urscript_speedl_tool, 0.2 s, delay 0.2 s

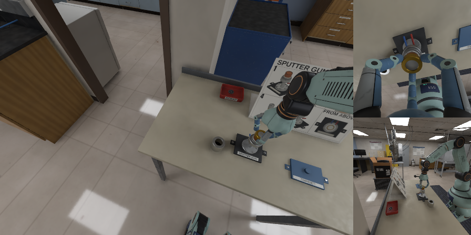R 336 504 259, 0 100 0, 38 0 -93, 44, tips 0 -30 146, 26 14 146, -26 16 146. Base. Camera 638, 0 83 56, 100 0 0

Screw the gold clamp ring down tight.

speedl(in_tool([0.000, 0.000, 0.000, 0.00, 0.00, -2.21]), a=5)
rq_move(156)
set_thumb([0.000, 0.000, 0.000])
set_index([0.000, 0.000, 0.000])
set_middle([0.000, 0.000, 0.000])
set_base([0.000, 0.000, 0.00])
